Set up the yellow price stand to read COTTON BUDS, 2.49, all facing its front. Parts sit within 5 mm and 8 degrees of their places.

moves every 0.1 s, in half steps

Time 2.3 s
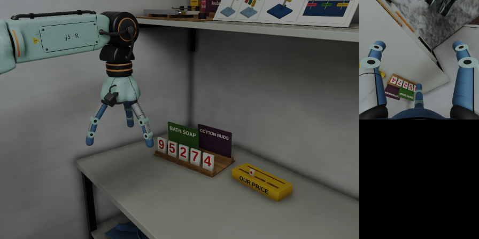C520 R470577429501600500417501556142t500418647i571541647m429541647e412527365

hold
R500496500
R500486500e500488500
R500474500e499474499
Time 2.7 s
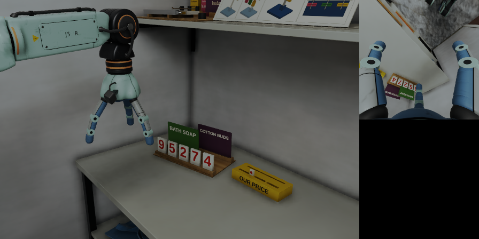C520 R470574429501600500417501556142t500418647i571541647m429541647e412526365

R500464500e499462499
R500456500e500460500
R500448500e501460501
R500452500e501460501
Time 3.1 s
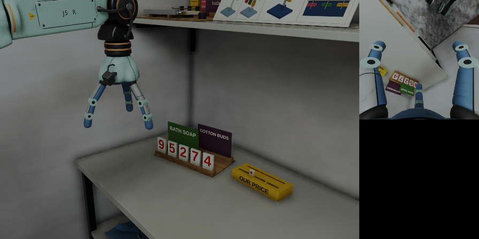C520 R470564428501600500417501556142t500418647i571541647m429541647e412518365

R501454501e500460500
R501458501e500460500
R500456500e500458500
R500458500e499456499
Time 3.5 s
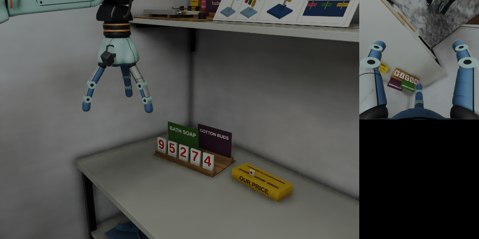C520 R470554429501600500417501556142t500418647i571541647m429541647e412509365

R500458500e499454499
R500458503e499454499
R500456503501500499500e499452499
R501456501e497450497
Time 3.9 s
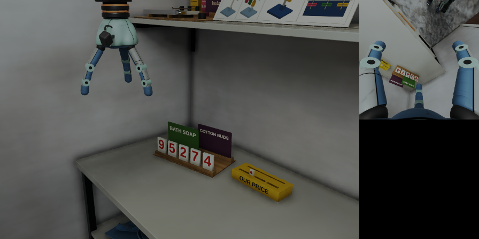C520 R470544429501600500417501556142t500418647i571541647m429541647e412498365

R501456499e499450499
R500462500e499450499
R500466500e499450499
R500472500e499450499
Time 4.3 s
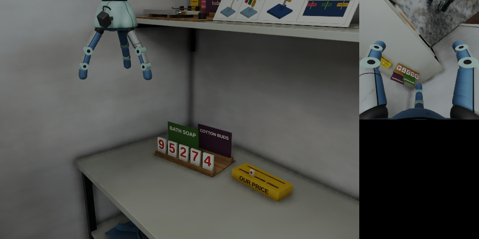C520 R470536429501600500417501556142t500418647i571541647m429541647e412487365

R500486500499500501500e499460499
hold
hold
R497500494
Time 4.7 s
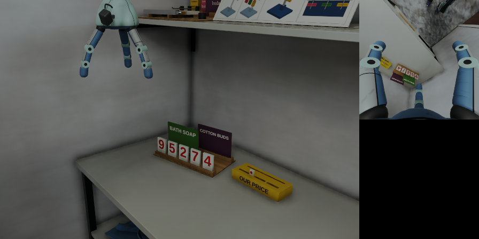C520 R470536429500600499417501556142t500418647i571541647m429541647e412482365

hold
hold
hold
B507501500
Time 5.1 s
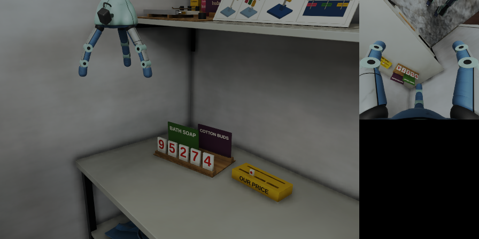C520 R470535429501600500417501556142t500418647i571541647m429541647e412482364

B519502500
B532504500
B544505500
B553506500
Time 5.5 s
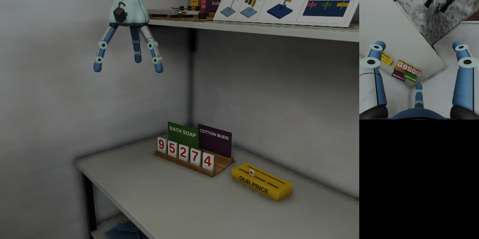C520 R477535443501600500417501556142t500418647i571541647m429541647e417482376

B558507500
B560507500
B560507500
B555507500
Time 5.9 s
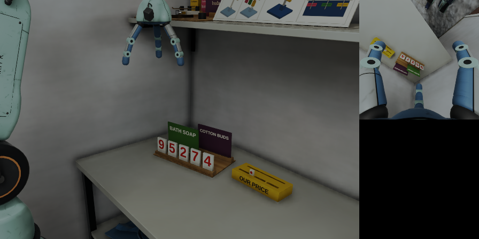C520 R490535467501600500417501556142t500418647i571541647m429541647e429482399

B550506500
B541505500
B529504500
B516502500
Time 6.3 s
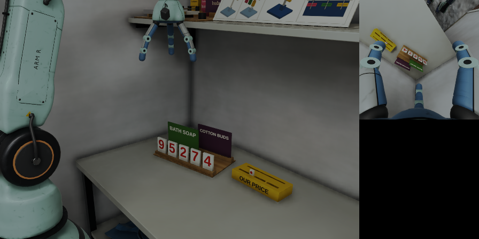C520 R497536482500600499417501556142t500418647i571541647m429541647e438482416

hold
hold
hold
hold
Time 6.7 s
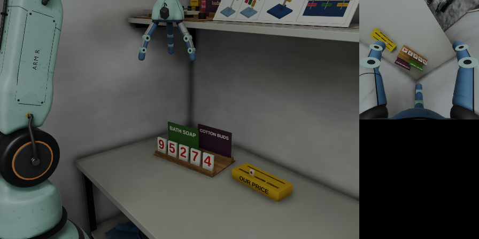C520 R497535481501600500417501556142t500418647i571541647m429541647e438482417

hold
hold
hold
R497512503500506500500t500504500i496498500m504498500
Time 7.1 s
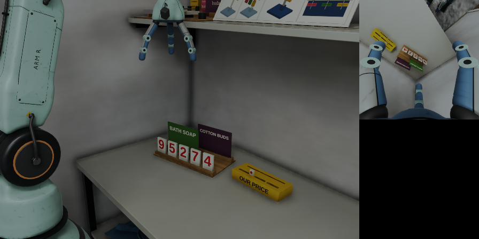C520 R497535481501600500417501556142t500418647i571541647m429541647e438482417

R496528510500514500500t500512500i490494500m510494500
R496544516500524500500i490494500m510494500
R495558520500530500500t500510499i491495499m509495499
R493568523500534500500t500506500i491495500m509495500
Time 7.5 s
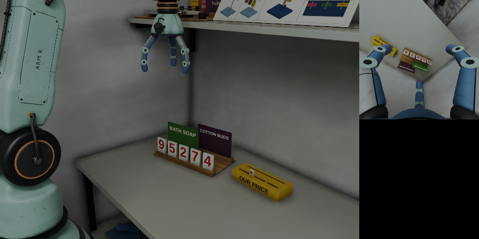C520 R496546485501600499429501571119t500432647i558534647m442534647e439483418

R491572524500538500500t500505500i490495500m510495500
R493572526500538500500t500505500i490494500m510494500
R494570527501536501500t500507500i490494500m510494500
R494570527503538500500t500508500i490494500m510494500
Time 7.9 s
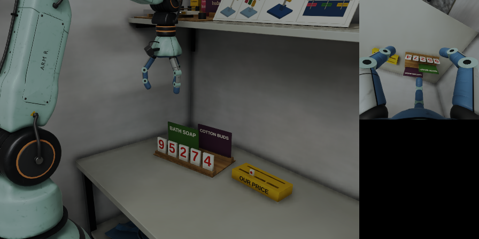C520 R494562491500600500452500588095t500440647i546527647m454527647e441484422

R494568527501538499500t500508500i490494500m510494500
R496568529500538500500t500508500i490494500m510494500
R500566530500538500500t500509500i490494500m510494500
R503564532500536500500t500509500i489494500m511494500
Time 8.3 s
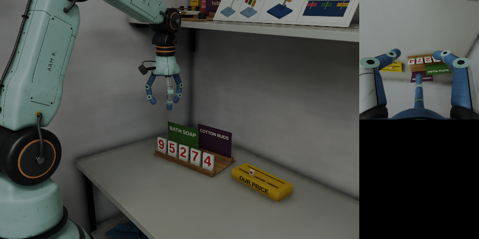C520 R494577497500600499480501598070t500450647i534520647m466520647e444487429

R504560534500536500500t500511500i489494500m511494500
R509556538501536501500t500512500i489494500m511494500
R515552540503536500500t500512500i495497500m505497500
R520548546501538499500t500512500i496498500m504498500
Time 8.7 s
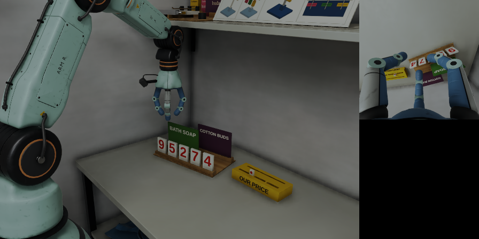C520 R496590506500600500508500600045t500465647i524514647m476514647e450493438

R525544550500538500500t500506499i498499499m502499499
R526542554500536500500t500508497i487492495m513492495
R529540554501538499500t500505500i499499500m501499500
R529536554501536499500t500503501m498501501
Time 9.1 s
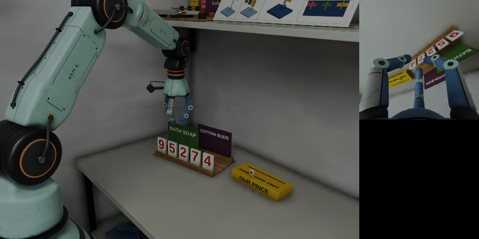C520 R502599517500600499536500593029t500473646i518510645m482510645e456502449

R531534555501536501500t500501501
R532534554501534501500
R532532551501532499500t500501500
R524524539501526499500
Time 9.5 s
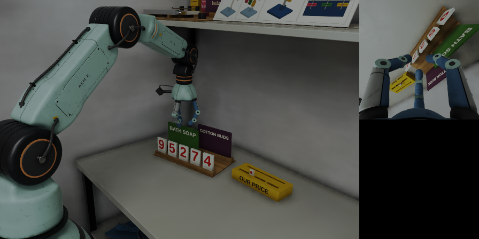C520 R509606529500600500558501581035t500474646i522512647m478513647e463515459

R515516528501518499500
R508506512501508499500
hold
R500500500
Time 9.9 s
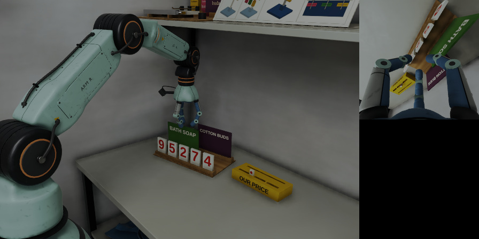C520 R510607531500600500563500578035t500475646i522512647m478513647e464519462

R500500500500500500500
hold
R500502500
R500514500
R499528501
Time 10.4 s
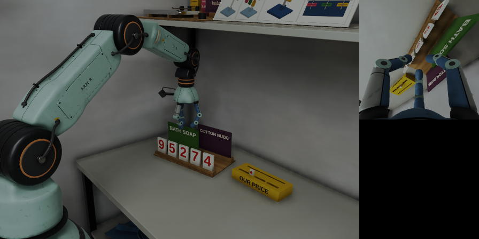C520 R510610531500600500563500578035t500475646i522512647m478513647e465519462

R499546504
R500560506
R500568503
R500568503
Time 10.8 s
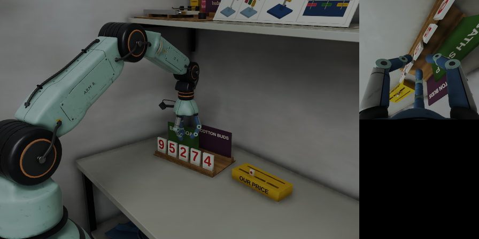C520 R510623532500600500563500578035t500475646i522512647m478513647e466525465

R500558503
R499546501
R500536500
R500530500t500504500i495497500m504498500
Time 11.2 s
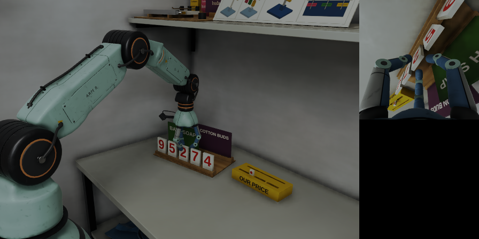C520 R510633533500600500563500578034t500475646i522512647m478513647e468530467

R500518500
R500510500t500504500m504498500
R500506500t500504500i495497500m504497500
R500504500t500504500i495497500m504497500
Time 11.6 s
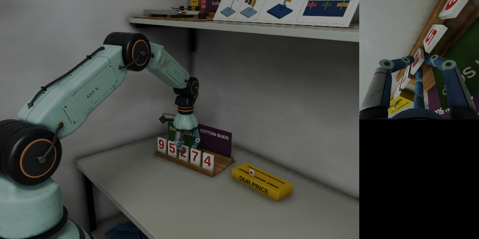C520 R510635533500600500563500578022t500480646i516509647m483510647e468531468

Rt500504500i495497500m504497500
Rt500504500i495497500m505498500
R500500500t500504500i495497500m505498500
Rt500504500i495497500m505498500
